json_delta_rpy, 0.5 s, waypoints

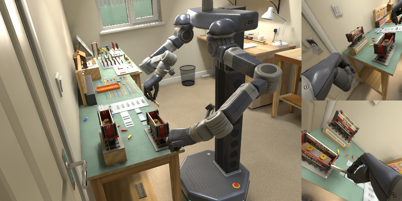R 398 39 168, 3 -5 -100, 100 0 3, 0, tips 14 38 125, 23 50 126, 7 53 126, -10 42 56, -22 41 51. L 432 469 145, 2 -39 -92, -84 50 -23, 0, tips 21 -44 81, 17 -48 125, 6 -44 74, -10 -40 66, -22 -39 60. Base. Camera 692 1175 719, -22 -87 -43, -95 29 -11

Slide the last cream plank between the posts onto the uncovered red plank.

{"right": {"position": {"x": 1.9, "y": 112.4, "z": 29.9}, "rotation": {"roll": -0.4, "pitch": -0.6, "yaw": 0.3}, "thumb": {"thumb_x": 2.0, "thumb_y": 16.2, "thumb_z": -5.7}, "index": {"index_x": -0.8, "index_y": -3.7, "index_z": -1.9}, "middle": {"middle_x": -0.8, "middle_y": -6.7, "middle_z": -3.1}, "ring": {"ring_x": -0.1, "ring_y": 0.2, "ring_z": -0.4}, "little": {"little_x": 0.6, "little_y": -0.8, "little_z": 0.8}}, "left": {"position": {"x": 0.0, "y": -0.1, "z": 0.1}, "thumb": {"thumb_x": 0.0, "thumb_y": -0.1, "thumb_z": 0.1}, "index": {"index_x": -0.3, "index_y": -0.2, "index_z": 0.1}, "middle": {"middle_x": 0.0, "middle_y": 0.0, "middle_z": -0.1}, "ring": {"ring_x": 0.6, "ring_y": -0.2, "ring_z": -0.3}, "little": {"little_x": 0.1, "little_y": 0.0, "little_z": -0.1}}, "base": {"forward": 0.0, "left": -0.2, "turn_left": 0.0}}
